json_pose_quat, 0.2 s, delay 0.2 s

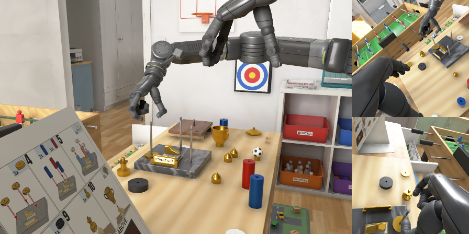R 629 -289 884, -20 28 -94, 78 62 2, 32, tips 16 15 108, 16 79 109, 6 44 74, -10 41 63, -21 38 58. L 449 26 1081, -8 -11 -99, -82 58 0, 96, tips 15 12 123, 21 -106 124, 4 -106 125, -13 -107 122, -28 -104 102. Base. Camera 596 604 1125, -4 -97 -25, -100 5 0
{"right": {"position": [0.629, -0.289, 0.884], "rotation": [0.152, -0.427, -0.888, -0.082], "gripper": 0.032, "thumb": [0.016, 0.015, 0.108], "index": [0.016, 0.079, 0.109], "middle": [0.006, 0.044, 0.074], "ring": [-0.010, 0.041, 0.063], "little": [-0.021, 0.038, 0.058]}, "left": {"position": [0.449, 0.026, 1.081], "rotation": [0.064, 0.458, -0.886, 0.032], "gripper": 0.096, "thumb": [0.015, 0.012, 0.123], "index": [0.021, -0.106, 0.124], "middle": [0.004, -0.106, 0.125], "ring": [-0.013, -0.107, 0.122], "little": [-0.028, -0.104, 0.102]}, "base": [0.000, 0.000, 0.000]}

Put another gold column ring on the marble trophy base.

{"right": {"position": [0.653, -0.258, 0.919], "rotation": [0.142, -0.536, -0.826, -0.100], "thumb": [0.016, 0.014, 0.108], "index": [0.016, 0.080, 0.109], "middle": [0.006, 0.044, 0.073], "ring": [-0.010, 0.041, 0.065]}, "left": {"position": [0.449, 0.026, 1.080], "rotation": [0.064, 0.459, -0.886, 0.030]}}
